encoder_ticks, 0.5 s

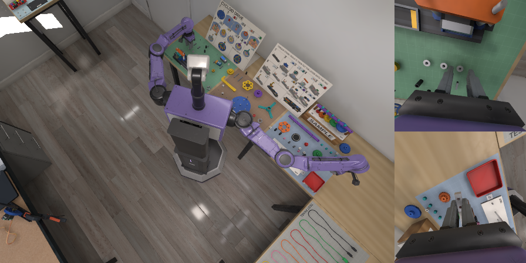R joints 106 122 100 52 -65 -129 -73, 12 -830 121, 0 0 -100, -71 70 0, 13. L joints 95 32 70 53 -48 -94 19, 651 293 41, 0 0 -100, 47 88 0, 33. Torso joints 702. Base. Camera -390 -181 1374, 28 13 -95, 33 -94 -4
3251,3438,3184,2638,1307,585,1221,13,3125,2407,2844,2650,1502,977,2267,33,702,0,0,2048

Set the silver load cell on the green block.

3232,3508,3158,2825,1388,564,1353,7,3125,2409,2844,2651,1502,978,2265,33,702,0,0,2048
